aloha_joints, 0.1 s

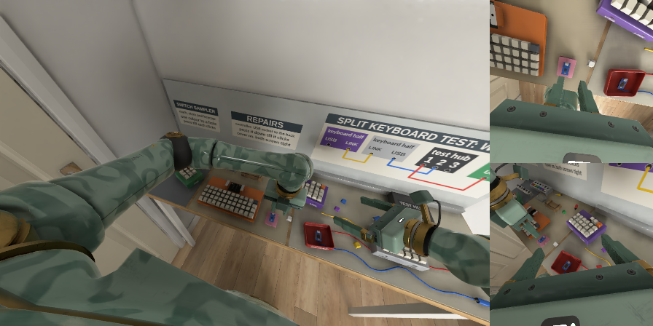R joints 14 59 -28 128 -130 50 -21, 423 -176 174, 51 64 -58, 78 -62 0, 110. L joints 71 14 -89 96 102 -107 -63, 399 14 94, 1 1 -100, 1 -100 -1, 28. Torso joints 413. Base. Head 21 47. Camera 117 31 598, 64 24 -73, 36 -93 0
[1.245, 0.251, -1.551, 1.681, 1.773, -1.873, -1.102, 0.25, 0.236, 1.022, -0.482, 2.230, -2.274, 0.867, -0.370, 1.00, 0.413, 0.000, 0.000, 0.000, 0.364, 0.821]

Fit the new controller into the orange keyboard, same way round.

[1.245, 0.244, -1.551, 1.673, 1.773, -1.874, -1.103, 0.25, 0.232, 1.027, -0.478, 2.225, -2.258, 0.858, -0.379, 1.00, 0.413, 0.000, 0.018, 0.000, 0.362, 0.821]
